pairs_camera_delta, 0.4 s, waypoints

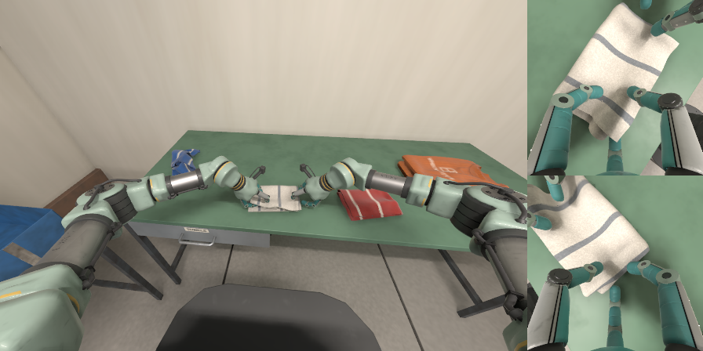R 148 86 721, -42 39 82, 88 -3 47, 40, tips 0 -28 147, 24 14 147, -24 14 147. L -11 93 713, 48 44 75, 80 12 -59, 41, tips 0 28 147, 25 -14 147, -24 -14 147. Base. Head 5 40. Camera 1378, 0 -76 -65

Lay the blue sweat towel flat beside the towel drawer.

R: position x=+0 y=-2 z=-2 rotation rx=-1.0 ry=+0.1 rz=-1.5 grip=-1 thumb thumb_x=+0 thumb_y=+0 thumb_z=+0 index index_x=+0 index_y=+0 index_z=+0 middle middle_x=+1 middle_y=+0 middle_z=+0 | L: position x=-1 y=-2 z=-2 rotation rx=-0.4 ry=+0.3 rz=+1.6 grip=-1 thumb thumb_x=+0 thumb_y=+0 thumb_z=+0 index index_x=-1 index_y=+0 index_z=+0 middle middle_x=+1 middle_y=+0 middle_z=+0 | base forward=+0 left=+0 turn_left=+0.0
